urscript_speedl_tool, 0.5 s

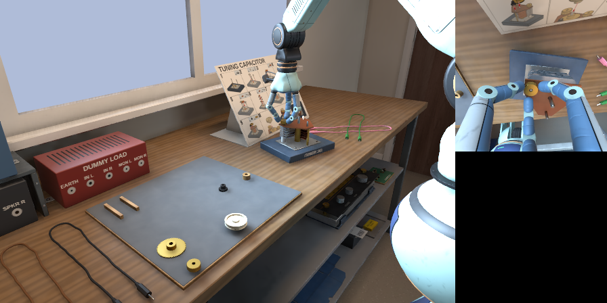R 177 319 980, 0 100 0, 99 0 15, 27, tips 0 -21 146, 18 12 146, -21 6 146. Base. Camera 1234, -1 40 91, 100 3 0

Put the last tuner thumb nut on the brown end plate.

speedl(in_tool([-0.085, -0.056, -0.060, 0.00, 0.00, -0.14]), a=5)
rq_move(186)
set_thumb([0.000, -0.013, 0.002])
set_index([0.010, 0.004, 0.001])
set_middle([-0.008, 0.013, 0.002])
set_base([0.000, 0.000, 0.000])
